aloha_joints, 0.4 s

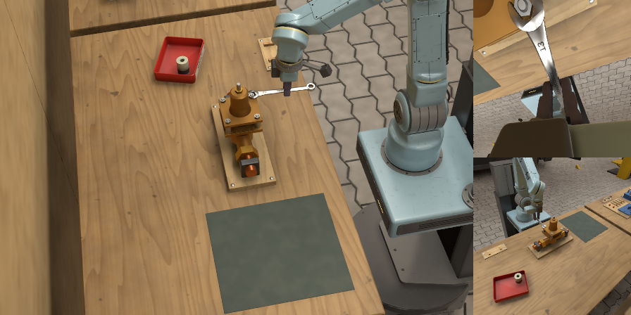R joints 90 3 79 123 -21 62 -16, 393 -82 152, 5 -1 -100, -15 -99 1, 13. Torso joints 426. Base. Camera 692 1210 1480, -8 -64 -77, -98 18 -5
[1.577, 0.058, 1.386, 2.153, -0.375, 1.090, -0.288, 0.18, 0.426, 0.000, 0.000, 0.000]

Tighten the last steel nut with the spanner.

[1.581, 0.060, 1.404, 2.153, -0.365, 1.088, -0.283, 0.00, 0.427, 0.000, 0.000, 0.000]
